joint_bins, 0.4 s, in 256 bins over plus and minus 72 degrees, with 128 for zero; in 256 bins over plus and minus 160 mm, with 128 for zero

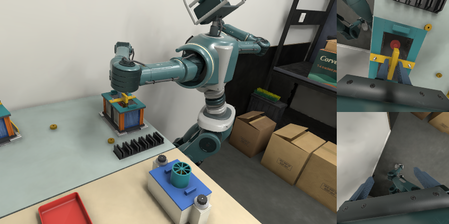R joints 90 143 -68 137 -73 104 -104, 101 -469 217, 0 0 -100, -98 -18 0, 110. L joints 101 71 -97 131 -85 90 29, 336 270 149, 0 0 -100, 50 87 0, 24. Torso joints 379. Base. Camera -187 1073 613, 30 -82 -49, -91 -39 11

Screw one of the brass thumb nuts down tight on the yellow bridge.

128 128 128 128 128 128 128 255 136 132 136 127 139 138 128 106 128 128 128 128
